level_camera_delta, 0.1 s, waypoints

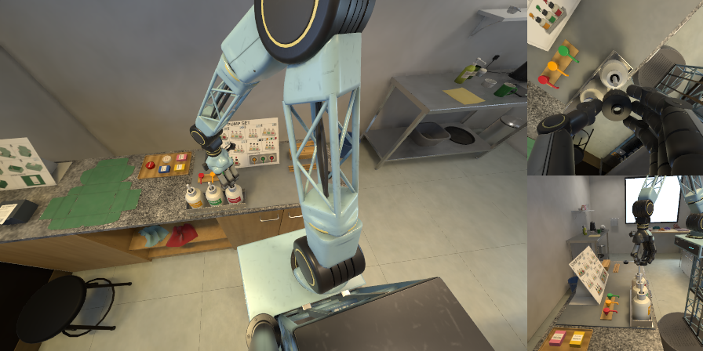R -185 677 467, 3 100 -2, 73 -4 -68, 47, tips 0 -33 176, 30 27 177, 0 37 179, -30 26 177. Base. Camera 940, 0 81 58, 100 0 0

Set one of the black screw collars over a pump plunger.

R500506500500501500486t500508498i500500500m500486497r500500500 B500500499
